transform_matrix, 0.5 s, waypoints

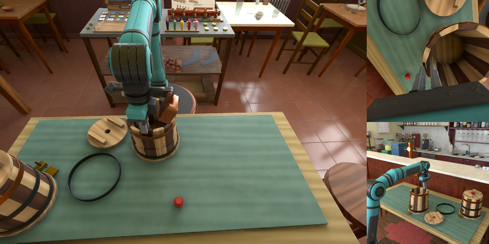R 710 269 221, 4 0 -100, -96 -26 -4, 12. Base. Camera 1002 485 661, -62 -18 -76, -32 95 3
matrix: 0.260 -0.965 0.045 0.710 -0.966 -0.260 0.005 0.269 0.007 -0.045 -0.999 0.221; gripper: 0.012
base: 0.000 0.000 0.000

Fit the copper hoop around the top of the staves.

matrix: 0.260 -0.964 0.055 0.710 -0.966 -0.260 0.008 0.269 0.007 -0.056 -0.998 0.233
